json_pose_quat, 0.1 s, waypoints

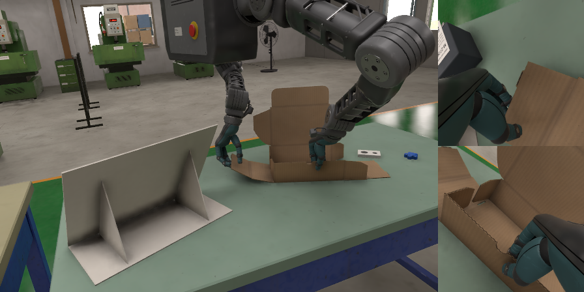R 253 -212 57, 1 0 -100, 38 92 0, 0, tips 16 40 123, 20 52 125, 5 50 123, -12 48 122. L 57 -8 62, 2 -55 -84, 51 -71 48, 20, tips 15 -29 125, 21 -65 125, 5 -64 126, -12 -59 120. Base. Camera -525 -903 521, 47 81 -35, 85 -52 -7
{"right": {"position": [0.253, -0.212, 0.057], "rotation": [0.003, 0.195, 0.981, 0.000], "gripper": 0.000, "thumb": [0.016, 0.040, 0.123], "index": [0.020, 0.052, 0.125], "middle": [0.005, 0.050, 0.123], "ring": [-0.012, 0.048, 0.122]}, "left": {"position": [0.057, -0.008, 0.062], "rotation": [0.277, 0.923, 0.258, -0.069], "gripper": 0.020, "thumb": [0.015, -0.029, 0.125], "index": [0.021, -0.065, 0.125], "middle": [0.005, -0.064, 0.126], "ring": [-0.012, -0.059, 0.120]}, "base": [0.000, 0.000, 0.000]}

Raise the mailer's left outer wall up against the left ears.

{"right": {"position": [0.251, -0.214, 0.049], "rotation": [0.003, 0.195, 0.981, -0.007], "thumb": [0.019, 0.069, 0.107], "index": [0.019, 0.031, 0.115], "middle": [0.005, 0.044, 0.120], "ring": [-0.012, 0.049, 0.122]}, "left": {"position": [0.057, -0.008, 0.066], "rotation": [0.276, 0.927, 0.246, -0.059], "thumb": [0.015, -0.029, 0.124], "middle": [0.004, -0.065, 0.126], "ring": [-0.012, -0.064, 0.121]}, "base": [0.000, 0.000, 0.001]}
